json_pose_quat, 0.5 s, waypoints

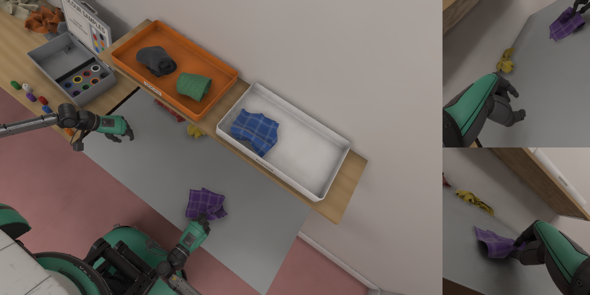R 432 -139 35, 67 0 -74, 74 0 67, 0, tips 10 42 124, 16 56 126, 7 45 63, -10 43 56, -22 42 51. L 480 279 106, 7 -7 -99, -74 67 -10, 17, tips 15 -24 125, 15 -69 126, 6 -44 74, -10 -40 67, -21 -39 60. Base. Camera 322 -179 978, 38 15 -91, 58 -81 11
{"right": {"position": [0.432, -0.139, 0.035], "rotation": [0.255, 0.661, 0.658, 0.254], "gripper": 0.000, "thumb": [0.010, 0.042, 0.124], "index": [0.016, 0.056, 0.126], "middle": [0.007, 0.045, 0.063], "ring": [-0.010, 0.043, 0.056], "little": [-0.022, 0.042, 0.051]}, "left": {"position": [0.480, 0.279, 0.106], "rotation": [0.020, -0.403, 0.914, -0.048], "gripper": 0.017, "thumb": [0.015, -0.024, 0.125], "index": [0.015, -0.069, 0.126], "middle": [0.006, -0.044, 0.074], "ring": [-0.010, -0.040, 0.067], "little": [-0.021, -0.039, 0.060]}, "base": [0.000, 0.000, 0.000]}

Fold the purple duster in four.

{"right": {"gripper": 0.019, "thumb": [0.015, 0.022, 0.124], "index": [0.015, 0.072, 0.125], "middle": [0.007, 0.044, 0.073], "ring": [-0.010, 0.041, 0.063], "little": [-0.021, 0.039, 0.059]}, "left": {"position": [0.480, 0.280, 0.106], "thumb": [0.015, -0.025, 0.124], "middle": [0.006, -0.043, 0.074], "ring": [-0.010, -0.041, 0.066]}}
